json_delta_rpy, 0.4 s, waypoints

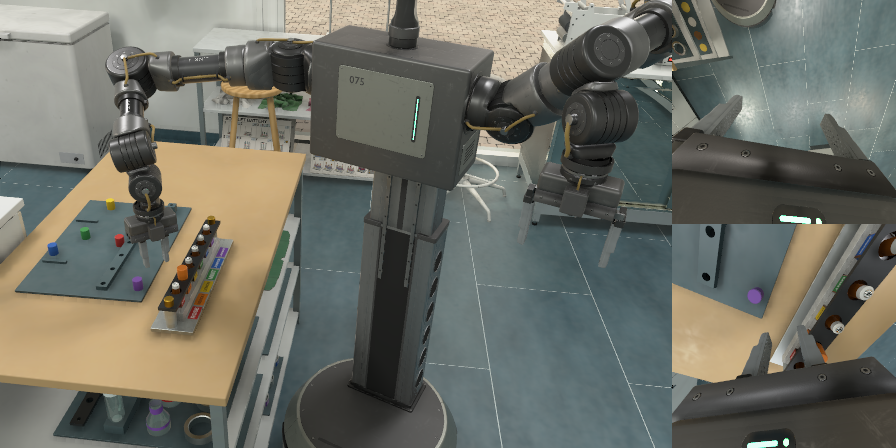R 394 -445 114, 0 1 -100, -87 49 1, 37. L 436 436 480, 0 0 -100, 0 100 0, 110. Base. Camera 1307 474 990, -77 -37 -52, -46 89 4

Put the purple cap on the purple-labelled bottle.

{"right": {"position": {"x": 7.0, "y": -43.7, "z": -29.2}, "rotation": {"roll": -0.4, "pitch": -0.2, "yaw": 50.4}}, "left": {"position": {"x": -0.3, "y": 0.3, "z": -0.3}}, "base": {"forward": 0.0, "left": -0.1, "turn_left": 0.0}}
